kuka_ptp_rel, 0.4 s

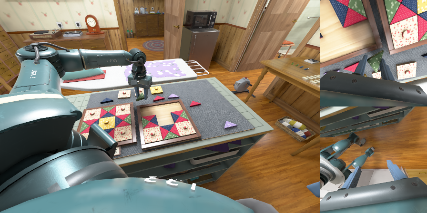R joints 110 52 -102 113 -64 88 4, 374 -184 175, -19 13 -97, 81 -55 -23, 75. L joints 103 75 -111 95 -88 81 38, 432 445 72, -1 1 -100, -32 95 1, 36. Torso joints 397. Base. Head 38 43. Camera 94 52 471, 57 46 -68, 62 -78 0

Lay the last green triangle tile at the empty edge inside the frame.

R: PTP_REL {A1 0.19, A2 -0.01, A3 0.11, A4 -0.03, A5 0.19, A6 0.19, A7 0.04}
L: PTP_REL {A1 0.99, A2 -8.85, A3 -1.47, A4 3.04, A5 1.36, A6 -1.71, A7 -25.74}
L: GRIP(32.3)
SET_torso({t1 -1.7})
